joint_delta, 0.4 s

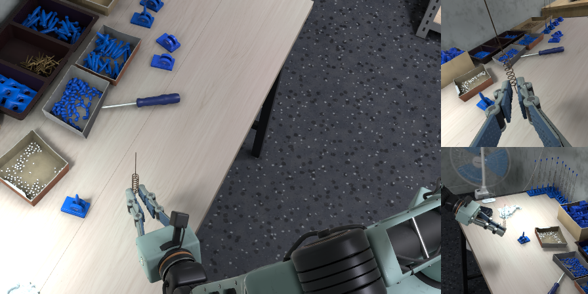R joints -64 60 -27 112 -81 48 -15, 553 107 110, 72 -61 -33, -64 -77 1, 11. Torso joints 324. Camera 225 703 1295, 17 -54 -83, -90 -43 10

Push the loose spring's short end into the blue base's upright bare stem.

R522511503455510500463490
